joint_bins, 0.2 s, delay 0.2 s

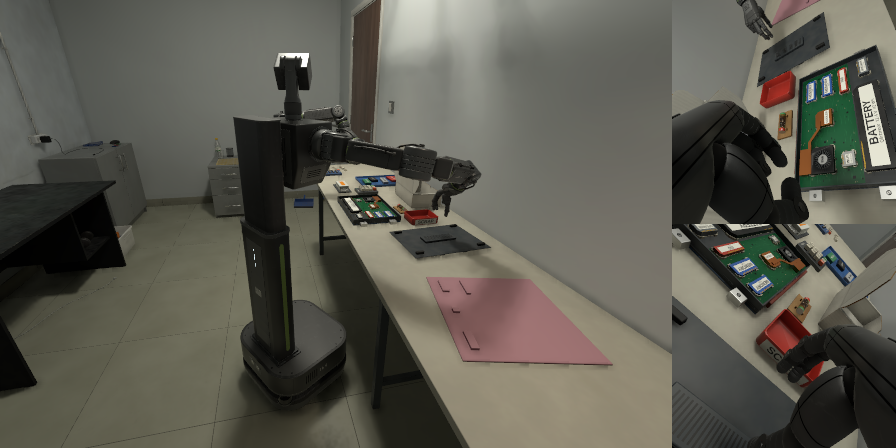R joints 80 90 -94 89 127 -63 -77, 419 -460 128, 0 0 -100, 45 89 0, 56, tips 12 5 105, 20 74 105, 5 74 105, -8 34 56, -18 33 50. L joints 94 48 -85 89 121 -74 -52, 518 151 266, 0 1 -100, 2 100 1, 5, tips 15 -27 91, 15 -52 92, 5 -36 62, -8 -33 55, -17 -33 50. Torso joints 724. Base. Camera -671 -982 572, 64 65 -41, 72 -69 1

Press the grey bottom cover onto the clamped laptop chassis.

128 128 128 127 129 128 127 179 128 128 128 128 128 128 128 128 128 128 128 128 128 128 128 128 127 128 128 128 128 129 15 128 128 128 128 128 128 128 128 128 128 128 128 128 128 128 128 128 128 128
